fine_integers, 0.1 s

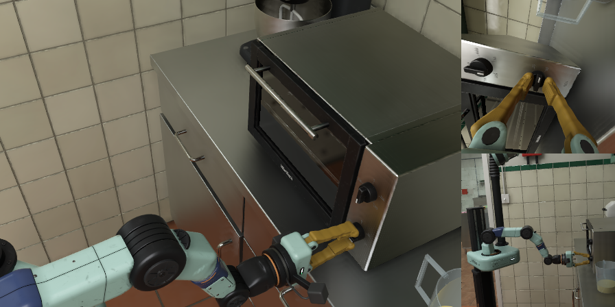R 438 408 943, 71 71 -1, -2 1 -100, 19. Camera 408 -149 1613, -22 70 -68, 95 31 1
43834,40784,94252,-14804,6314,-5994,1891

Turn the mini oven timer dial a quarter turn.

43915,40855,94365,-14781,6293,-6009,3379
